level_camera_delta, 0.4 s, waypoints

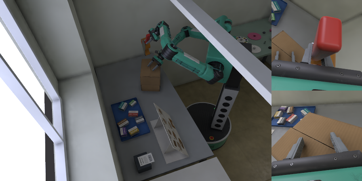R 34 1408 1525, -73 48 -49, -56 0 83, 70. L 3 1119 1561, -72 69 2, -38 -41 83, 22. Base. Camera 1635, -6 75 66, 100 8 0

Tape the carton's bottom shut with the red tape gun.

R500503502501500499500 L527496648468546501478 B500500500
